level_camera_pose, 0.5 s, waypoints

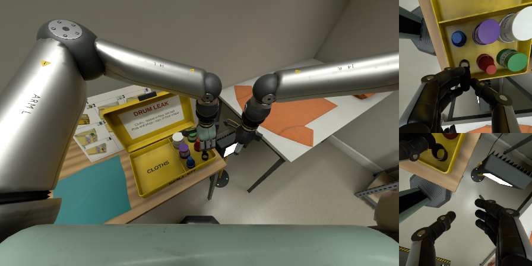R 176 516 317, -1 100 1, 51 -1 86, 37, tips 0 -28 145, 23 26 147, 0 26 147, -23 26 147. L 23 519 337, 0 100 -1, -26 1 97, 17, tips 0 17 145, 23 -11 145, 0 -17 147, -23 -11 145. Base. Head 0 52. Camera 649, 0 79 61, 100 0 0
R544629329499600501551499586037t500500500i500500500m500500500r500500500 L506630334500600499474501597017t500500500i500500500m500500500r500500500 B500500500 E500500

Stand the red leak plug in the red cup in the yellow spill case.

R550629327500600501551499586037t500499500i500499500 L508638335500600499474501597002t500494498m500509497
